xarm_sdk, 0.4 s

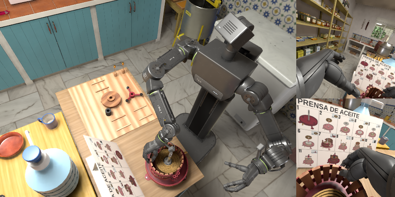R 620 64 963, 24 34 -91, 77 -64 -4, 3, tips 13 31 104, 20 47 105, 5 46 105, -9 36 47, -18 35 43. L 486 345 1147, 49 -73 -49, -86 -49 -12, 81, tips 13 10 103, 18 -89 104, 3 -89 105, -11 -90 102, -24 -88 86. Base. Camera 907 260 1960, -44 -39 -81, -73 68 6
right.set_servo_cartesian([620.3, 64.3, 962.5, -177.3, -24.5, 49.0])
right.set_gripper_position(31)
right.move_thumb(12.9, 31.0, 103.8)
right.move_index(20.0, 47.0, 105.3)
right.move_middle(5.0, 46.2, 104.9)
right.move_ring(-8.9, 36.2, 47.0)
right.move_little(-18.3, 34.8, 42.7)
left.set_servo_cartesian([486.1, 345.2, 1146.8, -166.1, -60.0, -72.2])
left.set_gripper_position(850)
left.move_thumb(12.6, 10.3, 103.3)
left.move_index(17.7, -89.0, 104.3)
left.move_middle(3.3, -89.5, 105.3)
left.move_ring(-10.6, -90.1, 102.1)
left.move_little(-23.6, -87.9, 85.7)
base.move(0.0, 0.0, 0.0)

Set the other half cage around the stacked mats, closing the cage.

right.set_servo_cartesian([601.8, 67.3, 946.6, -177.2, -24.6, 48.9])
right.set_gripper_position(0)
right.move_thumb(19.6, 69.9, 77.9)
right.move_index(15.1, 24.9, 93.3)
right.move_middle(3.7, 26.5, 92.8)
right.move_ring(-9.1, 36.4, 46.9)
right.move_little(-18.0, 34.8, 42.7)
left.set_servo_cartesian([485.8, 345.3, 1147.0, -166.0, -59.9, -72.3])
base.move(-0.1, -0.2, 0.0)
